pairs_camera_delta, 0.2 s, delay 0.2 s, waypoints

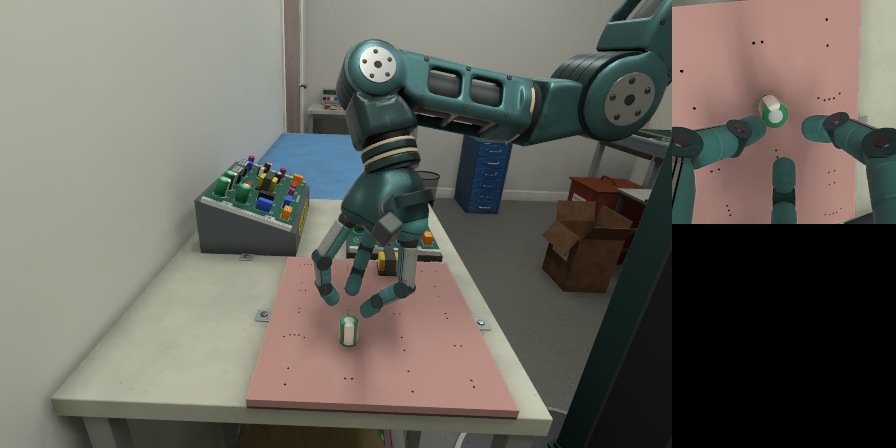R 19 83 450, -30 89 34, -75 -44 49, 32, tips 0 -24 153, 21 12 152, -21 12 153. Base. Camera 1100, 3 -92 -40

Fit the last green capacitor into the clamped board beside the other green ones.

position x=-2 y=+11 z=-6 rotation rx=+1.8 ry=+6.9 rz=-10.9 grip=+1 thumb thumb_x=+0 thumb_y=+0 thumb_z=+0 index index_x=+0 index_y=+0 index_z=+0 middle middle_x=+0 middle_y=+0 middle_z=-1 | base forward=+0 left=+0 turn_left=+0.0
